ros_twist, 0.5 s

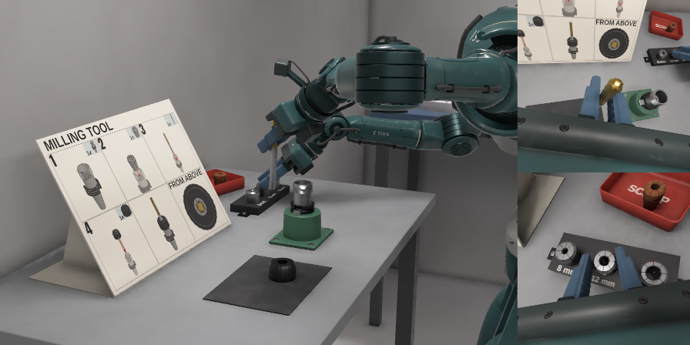R 609 -172 52, 70 30 -64, 40 -92 1, 32. L 462 190 238, 71 -28 -65, -36 -93 0, 11. Base. Camera -47 1546 599, 35 -90 -28, -93 -36 0

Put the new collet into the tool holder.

right_twist: {linear: {x: -0.048, y: 0.060, z: 0.136}, angular: {x: 0.00, y: 0.01, z: 0.11}}
right_gripper: {position: 0.022}
left_twist: {linear: {x: 0.000, y: 0.000, z: 0.000}, angular: {x: 0.00, y: 0.00, z: 0.00}}
left_gripper: {position: 0.000}
cmd_vel: {linear: {x: 0.000, y: 0.000}, angular: {z: 0.000}}
